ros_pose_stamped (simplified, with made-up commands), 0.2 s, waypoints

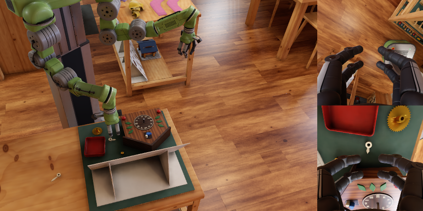R 472 -156 80, 2 3 -100, -84 54 -1, 30, tips 18 -23 130, 18 23 131, -18 22 131, -18 -22 130. L 422 475 208, 0 0 -100, 0 -100 0, 29, tips 18 23 146, 18 -22 147, -18 -22 147, -18 22 147. Base. Camera 1273 -742 1277, -45 53 -72, 74 68 3
right_pose: {position: {x: 0.4718, y: -0.1555, z: 0.0800}, orientation: {x: -0.480, y: 0.877, z: 0.005, w: 0.017}}
right_gripper: {position: 0.0302}
right_thumb: {thumb_x: 0.0184, thumb_y: -0.0232, thumb_z: 0.1304}
right_index: {index_x: 0.0184, index_y: 0.0229, index_z: 0.1306}
right_middle: {middle_x: -0.0184, middle_y: 0.0220, middle_z: 0.1307}
right_ring: {ring_x: -0.0184, ring_y: -0.0219, ring_z: 0.1304}
left_pose: {position: {x: 0.4216, y: 0.4747, z: 0.2079}, orientation: {x: 1.000, y: 0.000, z: -0.001, w: 0.001}}
left_gripper: {position: 0.0289}
left_thumb: {thumb_x: 0.0184, thumb_y: 0.0227, thumb_z: 0.1464}
left_index: {index_x: 0.0184, index_y: -0.0222, index_z: 0.1468}
left_middle: {middle_x: -0.0184, middle_y: -0.0222, middle_z: 0.1468}
left_ring: {ring_x: -0.0184, ring_y: 0.0222, ring_z: 0.1468}
base: {forward: 0.0000, left: 0.0000, turn_left: 0.000}

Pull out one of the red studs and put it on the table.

right_pose: {position: {x: 0.4713, y: -0.1327, z: 0.1065}, orientation: {x: -0.433, y: 0.901, z: 0.004, w: 0.016}}
right_gripper: {position: 0.0293}
right_thumb: {thumb_x: 0.0184, thumb_y: -0.0224, thumb_z: 0.1304}
right_index: {index_x: 0.0184, index_y: 0.0225, index_z: 0.1307}
right_middle: {middle_x: -0.0184, middle_y: 0.0223, middle_z: 0.1307}
right_ring: {ring_x: -0.0184, ring_y: -0.0221, ring_z: 0.1302}
left_pose: {position: {x: 0.4215, y: 0.4748, z: 0.2079}, orientation: {x: 1.000, y: 0.000, z: 0.000, w: 0.000}}
left_gripper: {position: 0.0294}
left_thumb: {thumb_x: 0.0184, thumb_y: 0.0222, thumb_z: 0.1465}
left_index: {index_x: 0.0184, index_y: -0.0225, index_z: 0.1469}
left_middle: {middle_x: -0.0184, middle_y: -0.0225, middle_z: 0.1469}
left_ring: {ring_x: -0.0184, ring_y: 0.0225, ring_z: 0.1469}
base: {forward: -0.0001, left: 0.0000, turn_left: 0.000}
